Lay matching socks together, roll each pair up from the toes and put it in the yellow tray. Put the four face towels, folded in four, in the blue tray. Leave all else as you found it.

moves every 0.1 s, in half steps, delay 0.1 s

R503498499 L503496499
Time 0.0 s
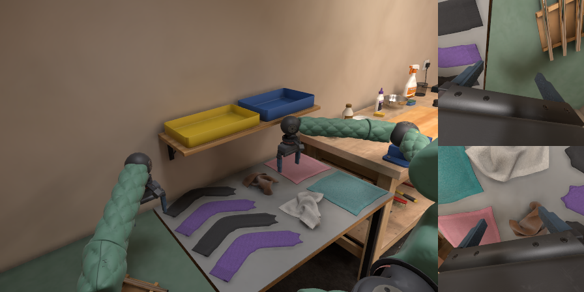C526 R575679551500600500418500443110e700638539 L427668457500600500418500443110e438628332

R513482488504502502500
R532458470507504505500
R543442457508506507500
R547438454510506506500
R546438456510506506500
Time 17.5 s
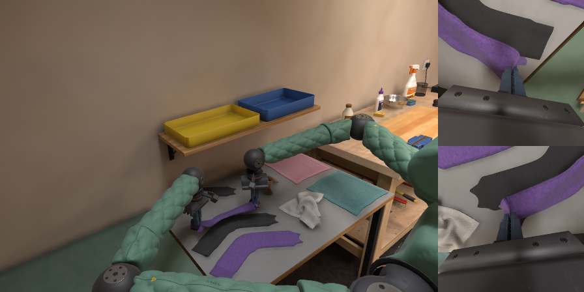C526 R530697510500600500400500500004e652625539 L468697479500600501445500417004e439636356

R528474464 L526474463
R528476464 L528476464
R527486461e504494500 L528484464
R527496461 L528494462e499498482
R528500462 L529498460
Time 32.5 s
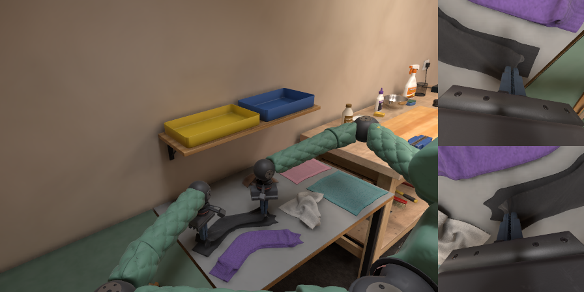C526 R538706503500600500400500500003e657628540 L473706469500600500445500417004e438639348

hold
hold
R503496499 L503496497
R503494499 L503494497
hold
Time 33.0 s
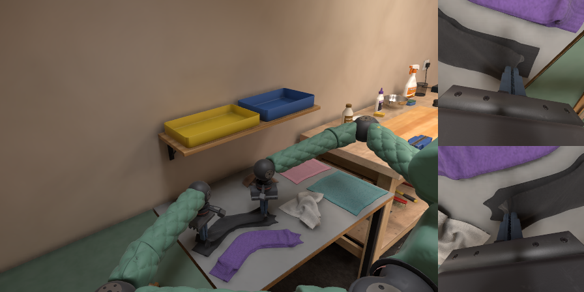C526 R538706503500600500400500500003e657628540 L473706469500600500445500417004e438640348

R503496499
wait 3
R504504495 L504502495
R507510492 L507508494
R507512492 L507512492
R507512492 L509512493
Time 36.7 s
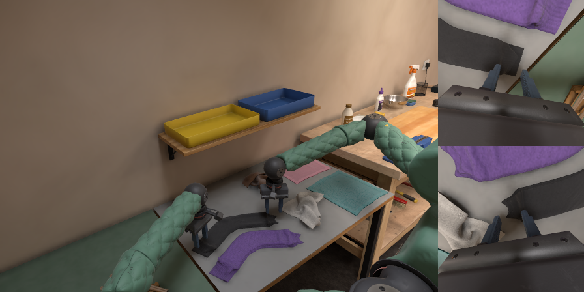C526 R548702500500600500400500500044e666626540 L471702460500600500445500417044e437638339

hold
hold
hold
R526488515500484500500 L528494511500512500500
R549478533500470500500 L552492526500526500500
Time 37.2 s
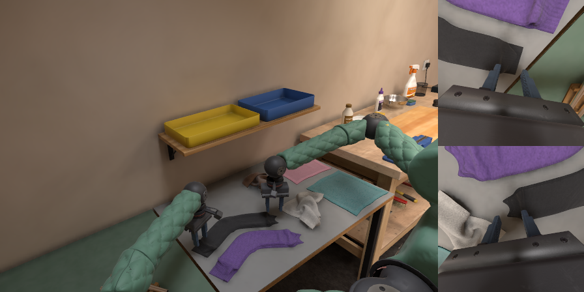C526 R549701500500600500400500500044e667626540 L471701460500600500445500417044e437638339

R563474543499464502500e569498500 L566488533499530502500
R563474541500462500500e565496498 L566488533499530502497
R561474540500460500500e564498496 L565490531500530500497
R558474539500462500500 L563492530500530500500
R560474539500462500500 L563490530500530500500
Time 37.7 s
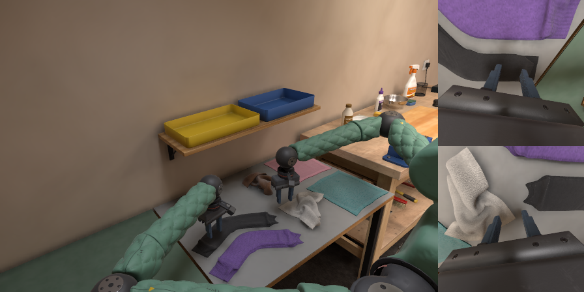C526 R563695509500600500405500469044e685625540 L486699468500600500426500433041e438637352

R561472540501462498500 L564488533500530500500e510496567
R561474540501462498500 L563490530500530500500e512492565
R558474539502462501500 L565492531500530500500
R552482532500466500500 L572502536499526502500
R543482528500468500500 L579508541500524504500
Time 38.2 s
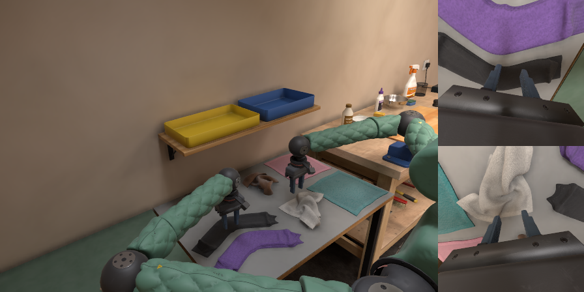C526 R579689520500600500422500438044e704625537 L503698476499600500410499456041e441636367

R539490527500468500500e532502491 L580516541500524504500e529506594
R537490526500466500500 L581516539498522504500e531506593
R540486525501466498500 L583514540498522506500e535504594
R539488522503468499500 L579514539500522506497e541508595
R538488524502468501500 L579514541500522504500e542512588
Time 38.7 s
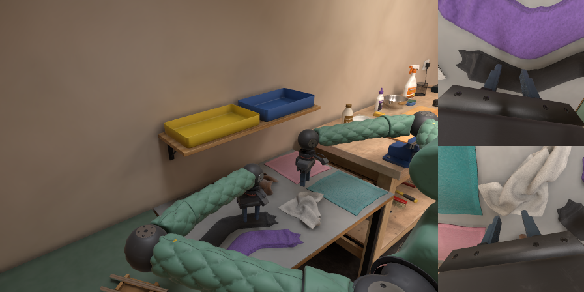C526 R589686528500600499444499417044e716625533 L524702488495600499403495476041e448636390

R538486524500468500500 L579514541500522504500e546508588
R538488524501468498500 L579516539500522506500
R534488522500470500500 L575512539500522504500
R523490513500480500500 L549516524499514502500
L517520507
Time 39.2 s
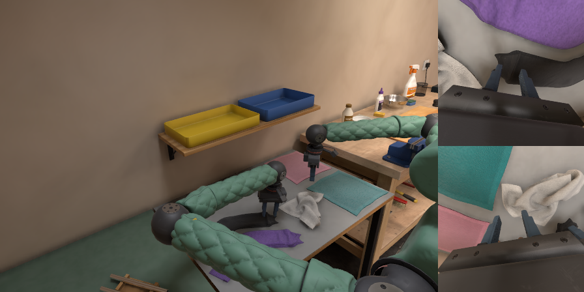C526 R600684535500600500471500404044e726627529 L545706499490599499401490497038e460637412

L497520497
L498520495
L501520498
L501518498
L501512498
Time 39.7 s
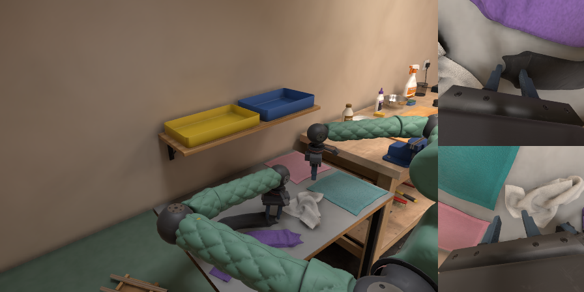C526 R601684535500600500474500404044e727627529 L547712500490599499401490499038e462640415

hold
hold
hold
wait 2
R499496497
R497496497
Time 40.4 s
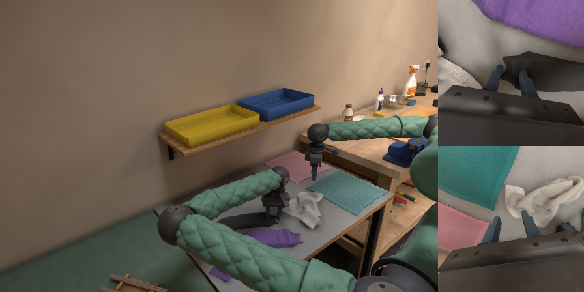C526 R601684535500600500474500404044e727627529 L547713500490599500401490499038e462641415

hold
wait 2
L497502497500500500496
L495502496500500500492
L493502497
L493502497500500500495
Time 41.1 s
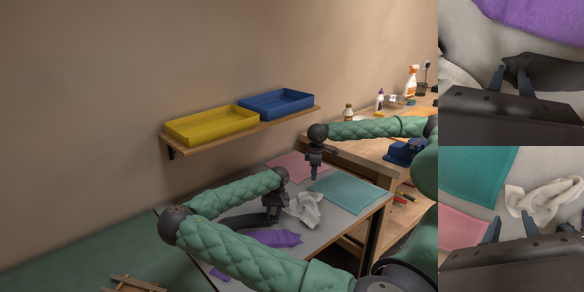C526 R600684535500600500474500404044e726627529 L547713500490600500400490499030e461641414

L493502497
L493500497501500498496
L493502497
L493502495501500498496
L493502495
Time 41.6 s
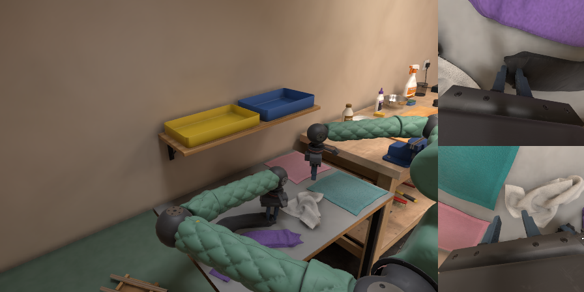C526 R600684535500600500474500404044e726627529 L545713500491600500400491499021e461642413

L494502498499500497496e501502503
L494502498e501502503
L494502498501500498496
L495502496
L495504496501500498495
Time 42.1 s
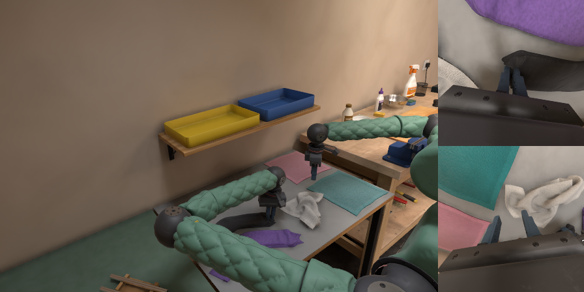C526 R600684535500600500474500404044e726627529 L544713500492600500400492499008e460641412

hold
L494502498
hold
L497502497499500497500
L497496497500500489500
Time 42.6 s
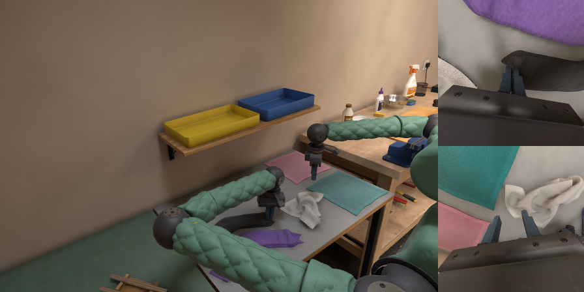C526 R600684535500600500474500404044e726627529 L543713500493600500400493499004e459641411

L495488496499500480500
L493482497502500475500
L494478498502500473500
L493478497500500474500
L495480496499500476500
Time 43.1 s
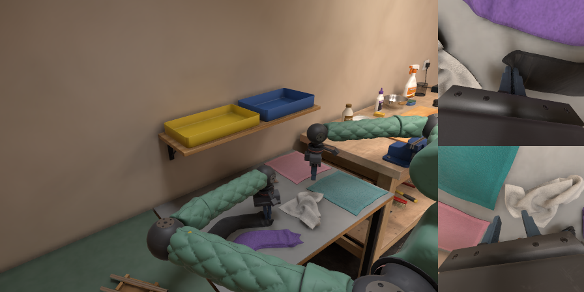C526 R600684535500600500474500404044e726627529 L542710500509600500400509499004e455646404

L496486498500500485500
hold
L501496498
hold
hold
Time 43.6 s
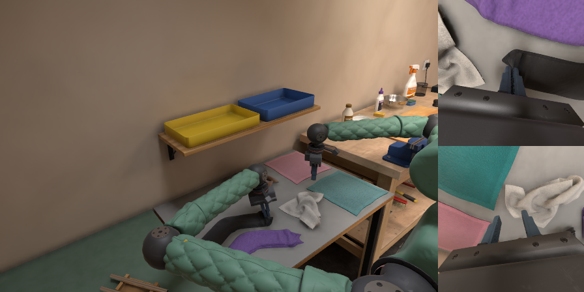C526 R600684535500600500474500404044e727627529 L541708500520598500402520499004e453648400

hold
L498498495
L498500495
hold
L499498497
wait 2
L494492498501500487500
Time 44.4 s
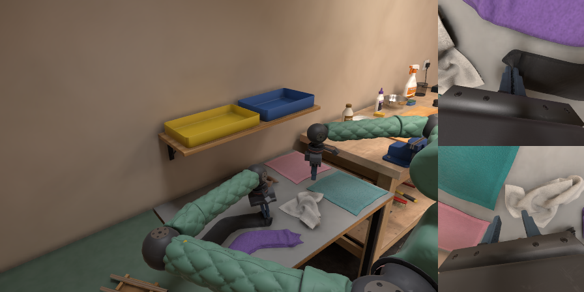C526 R600684535500600500474500404044e727627529 L541708500520598500402520499004e453649400

L488488497501498477500
L484488496501498470500
L488486497501500470500
L488486497501500472500e493534475
L487484499501500470500e493530475
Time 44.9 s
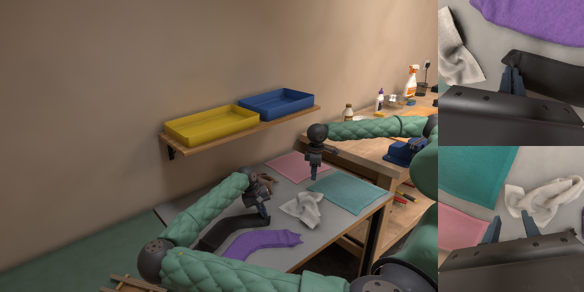C526 R600683535500600500474500404044e727627529 L538706499538592500408538498004e450655393

L486490498502500473500e495534476
L484496498502500475500e498540480
L486502497500500478500
L484500496500500478500
L484500498500500478500
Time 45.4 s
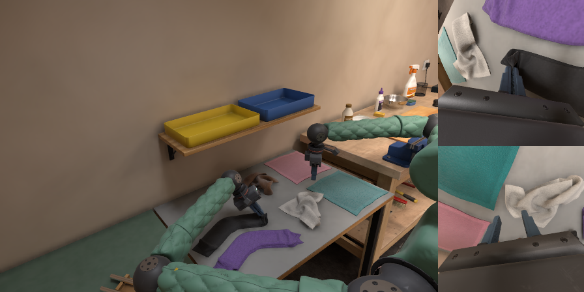C526 R600684535500600500474500404044e727627529 L535705500558581501419558499004e448662385

L486500498501500477500
L488504497500500478500
L488508497502500479500
L488510497501500481500
L488510497501500481500
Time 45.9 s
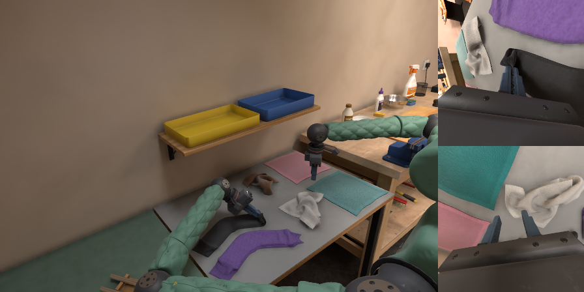C526 R600684535500600500474500404044e727627529 L531706500573568501432573499004e448671380

L493504497
L497502497500500496500
L501496498
hold
hold
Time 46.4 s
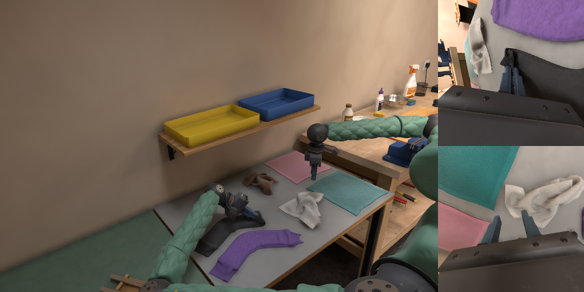C526 R600684535500600500474500404044e727627529 L529708499579562501438579499004e448676378

hold
R499498497
hold
Re489492506 L501498498e505496509
Re489486506 Le505490509
Re489484506 L499498497e508488507
R500500496e489486506 Le508492507
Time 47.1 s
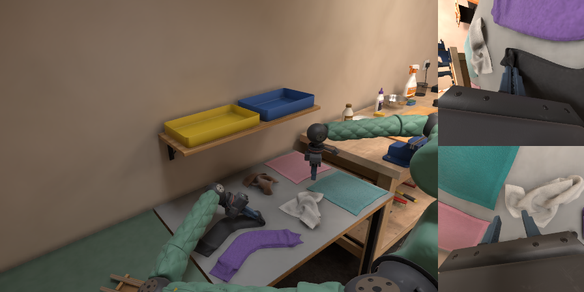C526 R600683535500600500474500404044e727625529 L529707500579562501438579499004e448674378

Re489482506 Le508488507
Re489482506 Le510486508
Re489476506 L501498498e510482508
Re489476506 Le510482508
Re486478507 Le510486506
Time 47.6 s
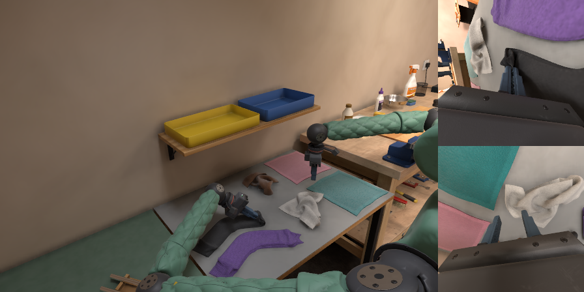C526 R600684535500600500474500404044e726619530 L529708500579562501438579499004e449669378

Re486478507 Le512484507
Re486474507 Le511480509
Re486474507 Le511480509
Re486474507 Le511480509
Re486476507 Le511482509
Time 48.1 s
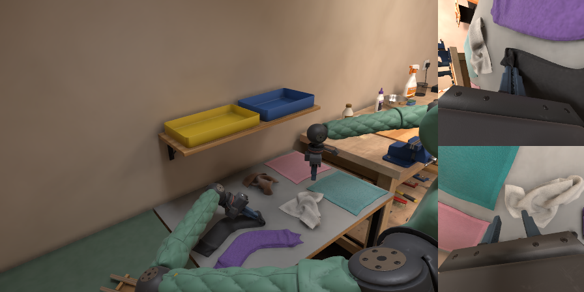C526 R600684535500600500474500404044e726612530 L529708500579562501438579499004e451663378

Re486480507 L499496497e511484509
Re486486507 Le509490510
Re487488506 Le509492510
R499494497 L501494498
Re487494506 Le507498509
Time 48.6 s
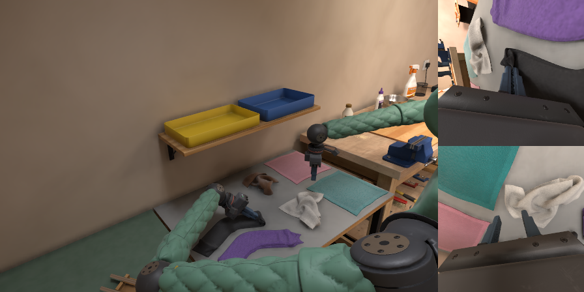C526 R600684535500600500474500404044e725607531 L529708499579562501438579499004e452658378

hold
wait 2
R501496498
hold
hold
L494498498
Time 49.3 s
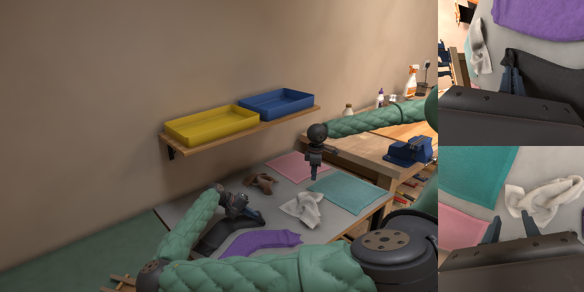C526 R600684535500600500474500404044e725606531 L529708500579562501438579499004e452657378

L488502497
L486504497
L488502497500500500510
L494498498500500500505
L499494497
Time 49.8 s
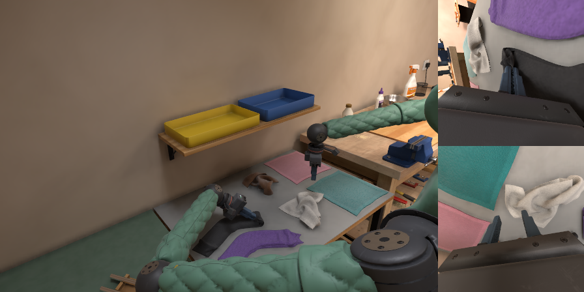C526 R600684535500600500474500404044e725605531 L527709500579562501438579499012e452657377

L503492497
L503492497500500500508
L505492498
L503492499500500500515
L494492498
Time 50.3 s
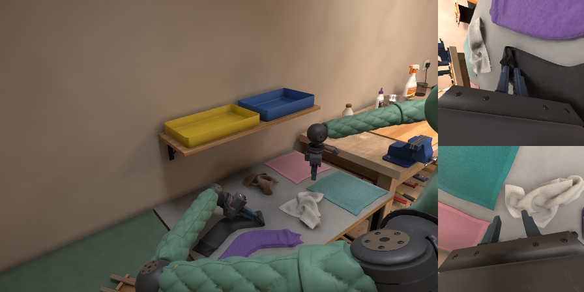C526 R600684535500600500474500404044e725605531 L528708499579562501438579499021e452657377

L484492498501500503500
L477492497
L477492497500500504500
L478494495
L480492496500500504504
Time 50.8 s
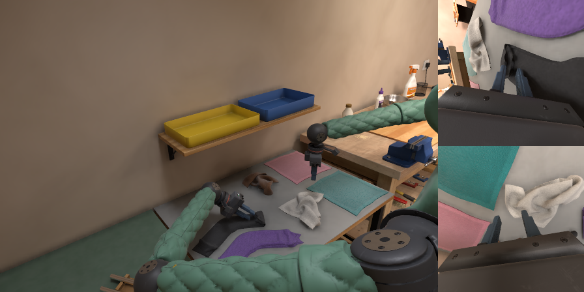C526 R600684535500600500474500404044e725605531 L524707500577563501437577499022e452656377

L491486496499500513500
L501476498500500522507e495464522
L507472499499500528500e494452526
L508472497501500530500
L507472499501500529500
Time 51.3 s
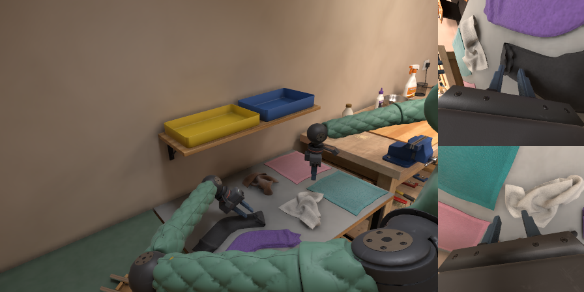C526 R600684535500600500474500404044e725605531 L522703499568574501426568499029e449648378

L507472499499500528504
L519482497499500530500
L531492498500500532500
L539498499500500532500
L541496499500500532505
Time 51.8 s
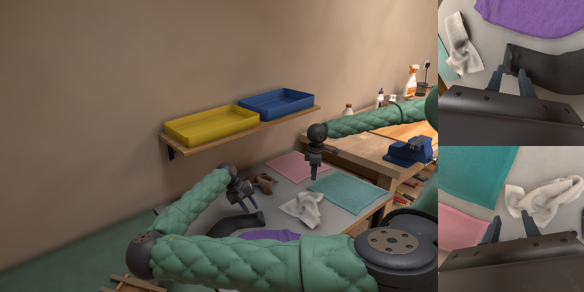C526 R600684535500600500474500404044e725605531 L526698499545589501411545499033e449637384

L540498497498500532500e519466560
L539498499500500532500e522464563
L538496498500500532500
L536496497499500530500
L525496497501500520500
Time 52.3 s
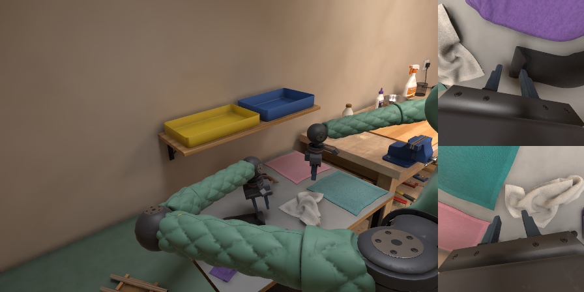C526 R600684535500600500474500404044e725605531 L537698500517598500402517498038e453627398

L510496497501500509503
hold
hold
hold
hold
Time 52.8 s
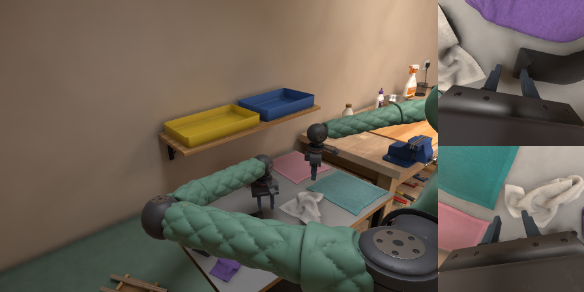C526 R600684535500600500474500404044e725605531 L540698500508600500400508498041e456624403

hold
hold
hold
L492512499499500513495
L483528500499500528492
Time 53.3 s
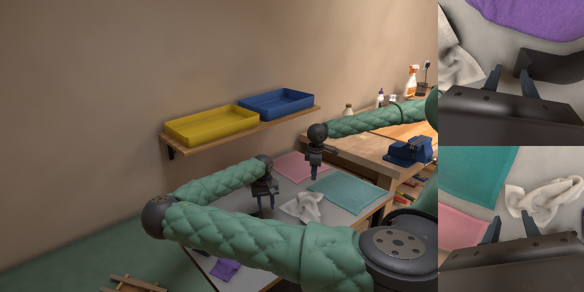C526 R600684535500600500474500404044e725605531 L540698500507600500400507498041e456625404

L480532501498500536500
L480528501499500534500
L487526499502500522500
L493524495501500509500
L498520495e509514510
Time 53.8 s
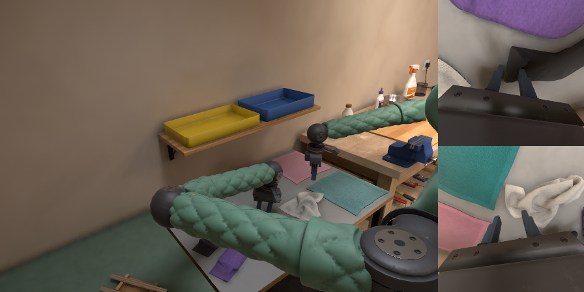C526 R600684535500600500474500404044e725605531 L536707500483598500402483498033e460622412

L499520497e509514510
L501520498e506514507
L501518498500500500495e506516507
L498510499501500498500
L494504498502500496490
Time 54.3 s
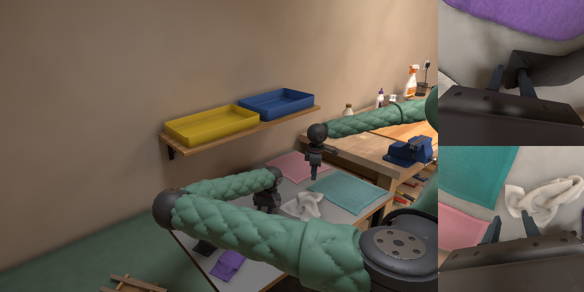C526 R600684535500600500474500404044e725605531 L536713500482598499402482499033e461625412

L493500497
L495502496500500496495
L494504498500500496500
L494504498500500496495
L493504497500500496500
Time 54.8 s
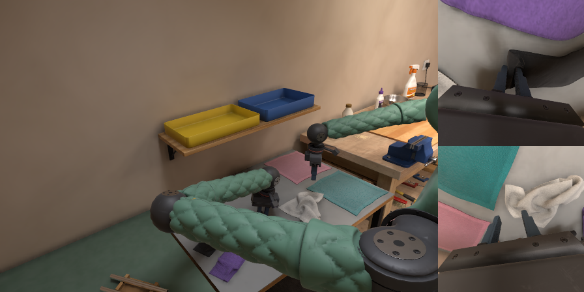C526 R600684535500600500474500404044e725605531 L534713500485599500401485498014e460625411

L495506496500500494495
L493506497
L493508495500500496500
L493508495
hold
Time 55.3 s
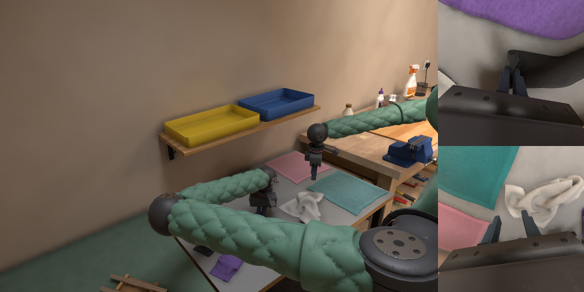C526 R600684535500600500474500404044e725605531 L533712500489599500401489499009e459626408

L495508496
hold
hold
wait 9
L493494495500500485500
L491480494500500468500
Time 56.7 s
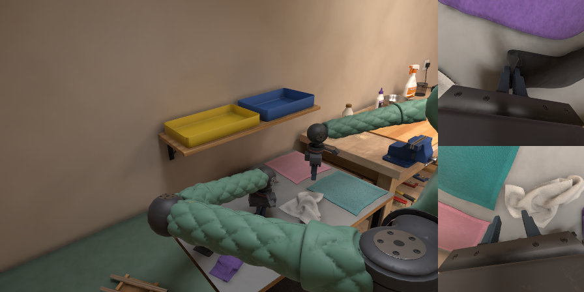C526 R600684535500600500474500404044e725605531 L533712500490600500401490499009e458626408

L488470493501500461495
L490464494502500462500
L491472496503500467500e482518458
L486480497502500468500
L486484498499500470500
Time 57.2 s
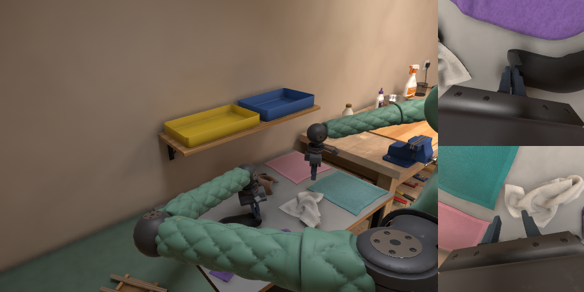C526 R600683535500600500474500404044e725605531 L530706500522598501402522499006e452630395

L484486498499500470500
L484486498501500470500
L482486497501500470500
L477492497502500468500
L474500496501500466500
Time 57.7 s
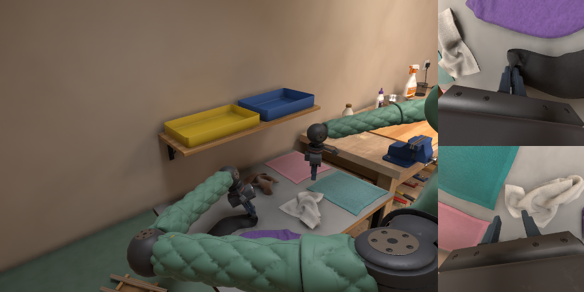C526 R600684535500600500474500404044e725605531 L526703500547588500412547499005e449637385

L469504496500498463500
L473504498501500466500
L477508497501500470500
L482512497502500475500e510534497
L484514498500500478500e511532500
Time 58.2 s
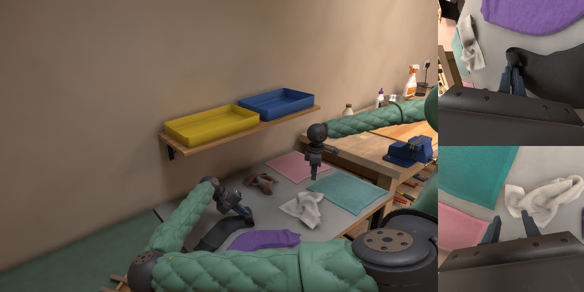C526 R600684535500600500474500404044e725605531 L519705499571570501430571499005e449648377

L486512498499500480500
L493508497501500487500
hold
hold
hold
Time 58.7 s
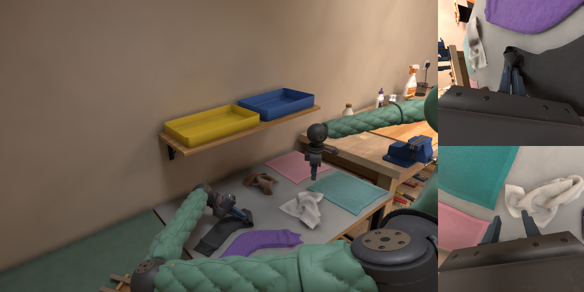C526 R600684535500600500474500404044e725605531 L516707499578562501438578499005e450654375

L494500498499500497500
L488502497500500496500
L484502498500500494500
L486500497500500496510
L493498497501500498504
L501494498501500498509
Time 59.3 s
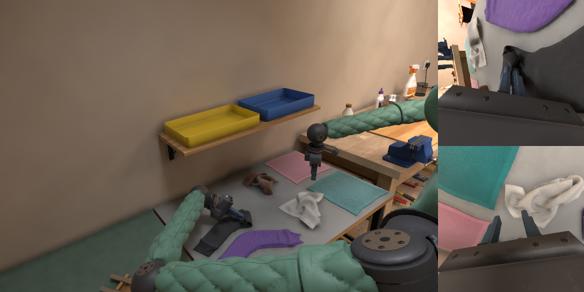C526 R600684535500600500474500404044e725605531 L513708499580559501441580499005e451655375

L503492497
L503492497500500500512
L503494499
L503494499
L494492498
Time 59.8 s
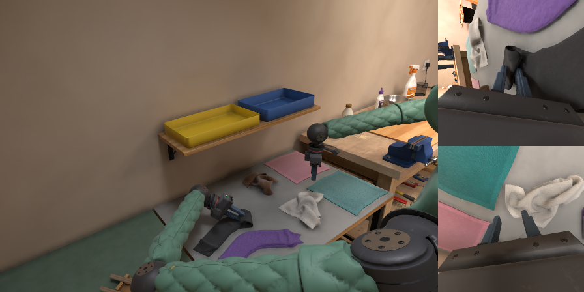C526 R600684535500600500474500404044e725605531 L514707499581559501441581499020e451655375

L486490497501500503503
L482490497
L482492497500500504500
L482492497
L484490498500500504503
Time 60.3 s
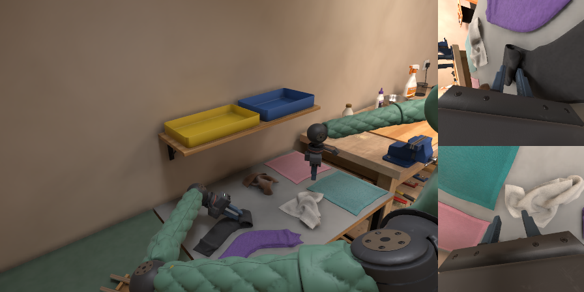C526 R600684535500600500474500404044e725605531 L511705499579561501439579499023e450654374

L493484497500500515500
L502476496500500526500e492458519
L507470499499500530500
L507470499500500532504
L507472499500500532500
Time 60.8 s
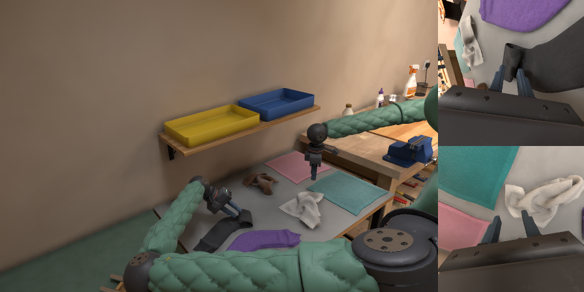C526 R600683535500600500474500404044e725605531 L509701499569572501428569499026e448645375

L510474497500500532503
L520484498500500532500
L531492498499500534500
L536498497499500534500e510464549
L537498500499500534505
